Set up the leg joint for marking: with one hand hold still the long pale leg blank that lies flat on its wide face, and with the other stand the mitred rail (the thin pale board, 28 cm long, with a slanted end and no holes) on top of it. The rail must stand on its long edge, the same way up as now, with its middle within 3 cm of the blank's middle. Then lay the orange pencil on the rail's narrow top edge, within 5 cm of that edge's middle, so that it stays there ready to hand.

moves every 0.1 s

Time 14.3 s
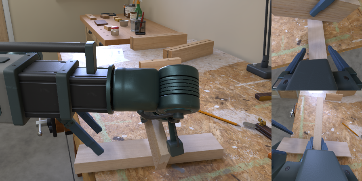C523 R506580394488563577599500515021e489540348 L478592388557582509515500401080e416540385

hold
hold
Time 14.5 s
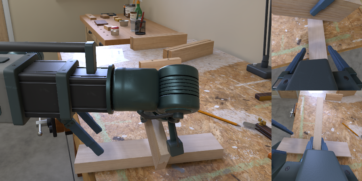C523 R506580394488563577599500515021e489540348 L478592388557582509515500401080e417540385

hold
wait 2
R498498502 L498498501
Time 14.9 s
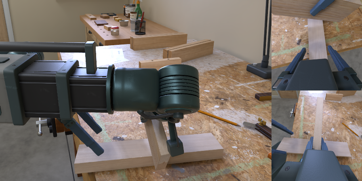C523 R506580395488563577599500515021e489540348 L478592389557582509515500401080e417540385

hold
hold
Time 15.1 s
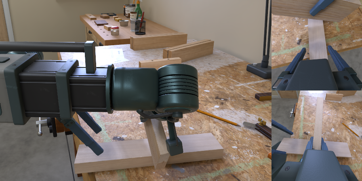C523 R506580395488563577599500515021e488540348 L478592389557582509515500401080e416540385

hold
L499502499500500503500
L499507499499500507500
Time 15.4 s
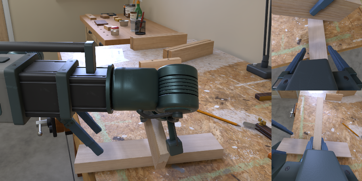C523 R506580395488563577599500515021e488540348 L478592389555583509515500401080e417540385

L499511499498500511500
L498512499498500513500
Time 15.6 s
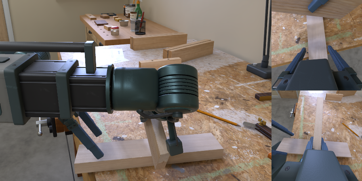C523 R506580395488563577599500515021e488540348 L478594388551586508515500401080e421540385

L497511499498500512500
L497509499498500511500
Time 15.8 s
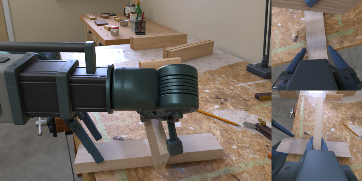C523 R506580395488563577599500515021e488540348 L478597388543590507515500401080e426540386

L496507500498500511500
L496507500498500511500
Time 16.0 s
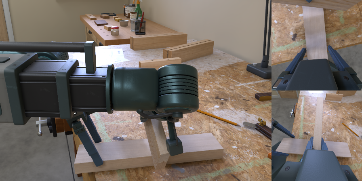C523 R506580395488563577599500515021e488540348 L477600388533594505515500401080e430540386

L496505500499500511500
L497504499499500510500
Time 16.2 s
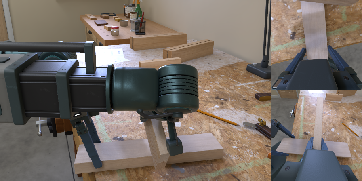C523 R506580395488563577599500515021e488540348 L476601388527596504515500401080e434540387

L497502499499500508500
L498501500499500505500
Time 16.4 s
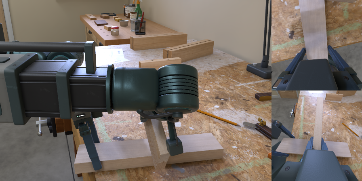C523 R506580395488563577599500515021e488540348 L476602388519598504515501401080e438540387

hold
L498499500500500501500
